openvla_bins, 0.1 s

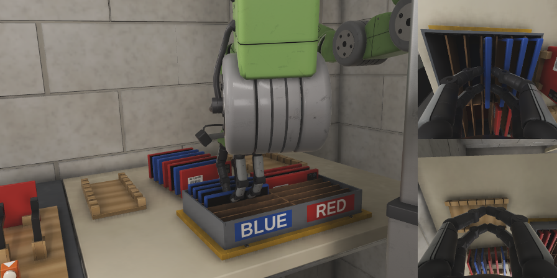R 248 -84 1108, 4 98 19, 42 16 -89, 0, tips 18 -7 144, 18 3 144, -18 5 144, -18 -5 144. L 59 103 722, -1 94 33, -41 -30 86, 12, tips 18 14 146, 18 -15 146, -18 -14 147, -18 14 146. Base. Camera 317, -4 -98 -20

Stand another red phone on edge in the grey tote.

128 128 128 128 128 128 0 128 123 132 128 135 134 128 136 133 128 121 133 128 128 128 128 128 128 25 128 128 128 128 128 128 128 128 128 128 128 128 128 128 128
